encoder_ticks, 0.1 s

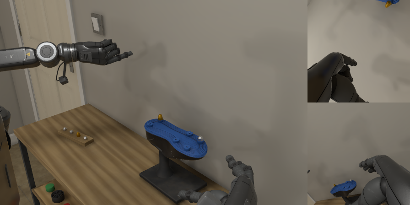R joints 38 38 -15 108 -76 53 -147, 461 -99 356, -21 95 -22, 93 27 25, 96, tips 15 -12 123, 21 106 124, 4 106 125, -13 107 122, -28 104 102. L joints 71 123 -65 122 -43 2 43, 393 543 443, 83 54 12, -55 81 19, 72, tips 15 12 123, 16 -106 124, 7 -44 74, -10 -40 66, -22 -39 60. Torso joints 303. Base. Camera 246 -622 785, 20 88 -43, 97 -24 -6
2475,2477,1883,3280,1178,2650,380,96,15,-12,123,21,106,124,4,106,125,-13,107,122,-28,104,102,2858,3444,1312,3437,1560,2073,2540,72,15,12,123,16,-106,124,7,-44,74,-10,-40,66,-22,-39,60,303,0,0,2048

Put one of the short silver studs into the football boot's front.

2476,2477,1882,3280,1178,2650,380,96,15,-12,123,21,106,124,4,106,125,-13,107,122,-28,104,102,2922,3448,1173,3431,1734,1880,2685,72,15,12,123,15,-106,124,6,-44,75,-10,-40,66,-21,-39,60,303,0,0,2048
